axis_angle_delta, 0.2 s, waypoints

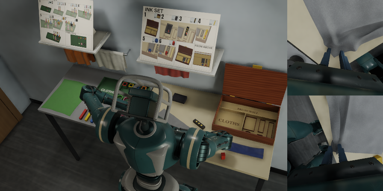R 226 5 22, 15 12 -98, 98 -12 14, 18. L 283 195 14, 2 -1 -100, -82 -58 -1, 28. Base. Camera -568 -419 1512, 56 36 -75, 39 -91 -15

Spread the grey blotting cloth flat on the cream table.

right position: -0.5 0.0 0.1; rotation: -0.37 0.93 0.00 3.2
left position: -0.1 0.1 -0.1; rotation: -0.05 0.89 -0.45 1.1; gripper: 2.8
base: 0.0 0.0 0.0
